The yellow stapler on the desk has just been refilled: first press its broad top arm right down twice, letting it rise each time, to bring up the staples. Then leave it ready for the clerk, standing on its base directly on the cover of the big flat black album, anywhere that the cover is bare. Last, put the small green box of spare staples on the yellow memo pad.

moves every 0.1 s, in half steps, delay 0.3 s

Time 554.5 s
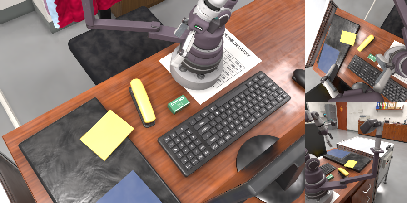C561 R521620349459590486512521597092e565586395

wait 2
Re487496507
Re477494510
Re471492511
Re469492507
Re469492505
Re470494503
Re468494501
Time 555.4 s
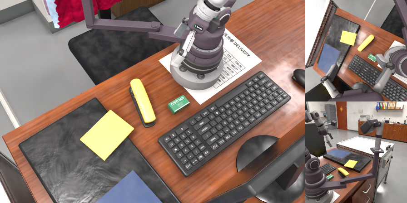C561 R521620349459590485512521597092e563585397

Re468494499
Re468494497
Re470496495
Re472496495
Re473496493
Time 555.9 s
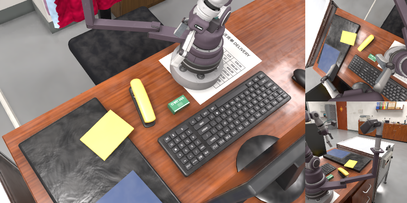C561 R521620349459590485512521597092e557584397

R500502500502502500460
R498508500502506502460
R494516499503512506460
R490530499505522511460
R488540499508530515460
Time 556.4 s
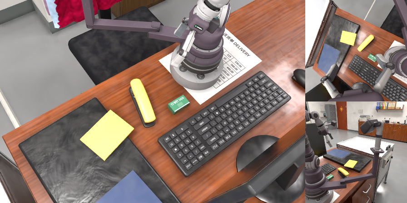C561 R521620349459590486512521597092e551583396

R486550501510538517460
R484554500514542520460
R482558500514544520460
R482560500516544518460
R482560500516544518460
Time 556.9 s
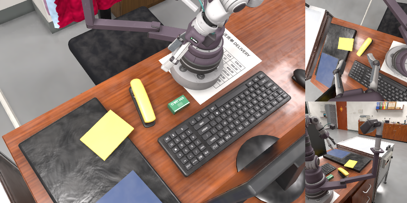C561 R519627349451587498527518595053e550583392

R482560500518544516500
R482560500518544516500e500532405
R482562500521544514500e504542406
R482562502521544514500e508550408
R481562504521544512500e507560410
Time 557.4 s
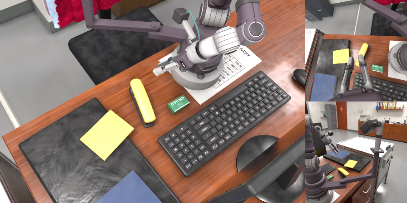C561 R515638349444579523552512584008e549584377

R479562504523544512500e505570414
R479564506523544510500e503580416
R477564508523544508500e500592422
R475564511523544506500e497600431
R474564515523540506500e492604443
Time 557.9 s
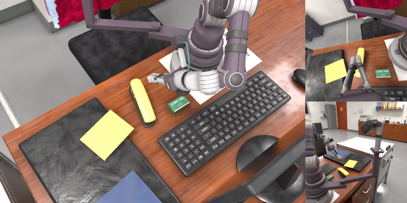C561 R511651349449569551574506567000e549594359

R474560517522536504500e488598457
R478548516516528504500e485580470
R482534514512520501500
R489520509
hold
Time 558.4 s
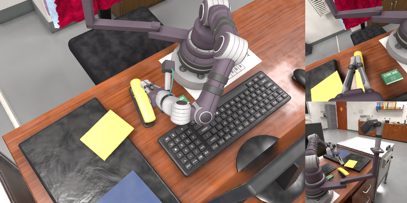C561 R507663352463558573590501544000e549613345

hold
hold
hold
R495506510
R490516519
R484532533
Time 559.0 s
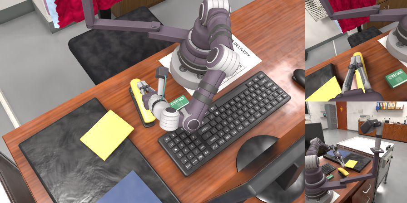C561 R505666353468554578592500538000e546620343

R482546538
R487554531
R492556519
R497552510
R500546504
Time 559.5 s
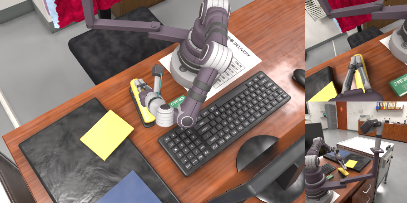C561 R503671358468554578592499538000e542619344

R500532500
hold
hold
hold
hold
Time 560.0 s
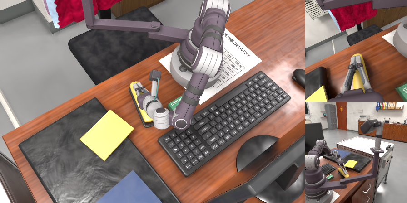C561 R502679360468554578593500538000e539623344

R500496498
R500482498
R500468498
R500458498
R500468500
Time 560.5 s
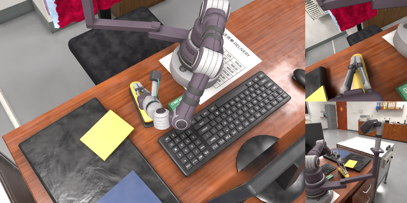C561 R502679360468554578592500538000e539623344

hold
R500504500
R500524500
R500538500
R500542500
